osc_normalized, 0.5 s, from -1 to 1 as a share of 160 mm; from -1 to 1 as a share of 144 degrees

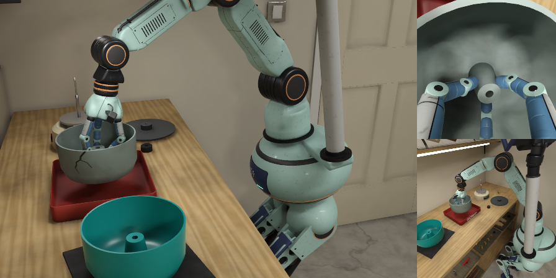R 544 158 116, 20 5 -98, 91 -39 16, 30, tips 0 -22 146, 20 12 146, -21 12 146. Base. Camera 568 1246 585, -26 -89 -38, -96 28 0

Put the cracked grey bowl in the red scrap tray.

[0.000, -0.003, -0.273, 0.000, -0.008, 0.000, 0.78, 0.000, 0.003, -0.006, 0.009, 0.000, 0.005, 0.006, 0.006, 0.000, 0.000, 0.000, 0.000]
